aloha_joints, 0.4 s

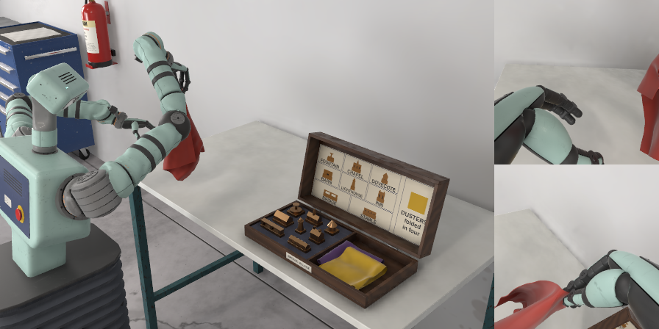R joints 114 17 -35 68 102 -146 114, 555 58 391, 10 0 -100, 100 0 10, 0, tips 12 37 105, 19 42 106, 3 41 106. L joints 58 94 -56 107 148 -26 21, 534 265 162, 0 -82 -58, -100 0 0, 50, tips 13 -8 105, 18 -70 106, 3 -71 106. Torso joints 201. Base. Camera -414 -1411 953, 58 69 -43, 76 -66 -3
[1.018, 1.648, -0.980, 1.876, 2.575, -0.459, 0.368, 0.61, 0.013, -0.008, 0.105, 0.018, -0.070, 0.106, 0.003, -0.071, 0.106, 1.996, 0.292, -0.616, 1.190, 1.773, -2.540, 1.987, 0.00, 0.012, 0.037, 0.105, 0.019, 0.042, 0.106, 0.003, 0.041, 0.106, 0.201, 0.000, 0.000, 0.000]

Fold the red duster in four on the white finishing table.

[1.018, 1.648, -0.980, 1.876, 2.575, -0.459, 0.368, 0.62, 0.013, -0.009, 0.105, 0.018, -0.071, 0.106, 0.003, -0.071, 0.106, 1.996, 0.293, -0.616, 1.189, 1.774, -2.540, 1.987, 0.00, 0.014, 0.056, 0.098, 0.016, 0.029, 0.100, 0.004, 0.033, 0.102, 0.201, 0.000, 0.000, 0.000]
